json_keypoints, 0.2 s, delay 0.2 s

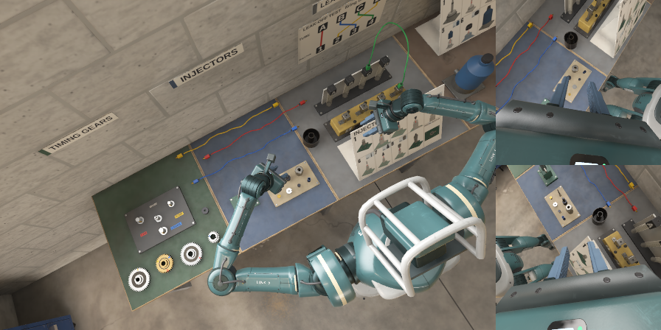R 424 -173 352, 18 47 -86, 94 -35 0, 36. L 430 180 357, 22 -52 -83, -92 -39 0, 36. Base. Camera 124 281 1535, 31 -1 -95, -45 -88 -14
{"right": {"points": [402.6, -229.8, 455.9, 398.2, -163.2, 352.4, 450.2, -182.6, 352.6]}, "left": {"points": [404.0, 242.6, 456.1, 404.4, 169.5, 357.0, 455.6, 191.0, 356.9]}, "base": [0.0, 0.0, 0.000]}

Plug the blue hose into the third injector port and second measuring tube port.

{"right": {"points": [402.8, -229.4, 455.8, 398.2, -162.7, 352.3, 450.4, -181.9, 352.5]}, "left": {"points": [404.2, 243.2, 455.9, 404.5, 170.0, 356.8, 455.8, 191.5, 356.7]}, "base": [15.6, 55.6, -0.001]}
